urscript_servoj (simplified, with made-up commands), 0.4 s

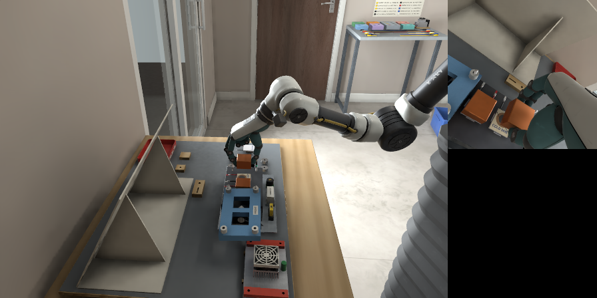R joints 15 17 99 6 -79 18, 512 -355 960, 0 0 -100, 96 -29 0, 34, tips 15 23 124, 23 71 125, 7 72 125, -10 43 56, -22 42 51. Torso joints 454. Base. Camera 703 396 1466, -15 -84 -52, -98 19 -2
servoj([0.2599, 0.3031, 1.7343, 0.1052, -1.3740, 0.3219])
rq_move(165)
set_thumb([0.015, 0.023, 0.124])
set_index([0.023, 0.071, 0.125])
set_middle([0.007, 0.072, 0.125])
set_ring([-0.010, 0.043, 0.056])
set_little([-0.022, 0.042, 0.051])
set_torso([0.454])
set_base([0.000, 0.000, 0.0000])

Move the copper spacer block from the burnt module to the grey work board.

servoj([0.2680, 0.3354, 1.7585, 0.1325, -1.4084, 0.3369])
rq_move(204)
set_thumb([0.019, 0.060, 0.110])
set_index([0.021, 0.051, 0.119])
set_middle([0.006, 0.052, 0.118])
set_little([-0.021, 0.041, 0.051])
set_base([0.000, 0.000, 0.0003])
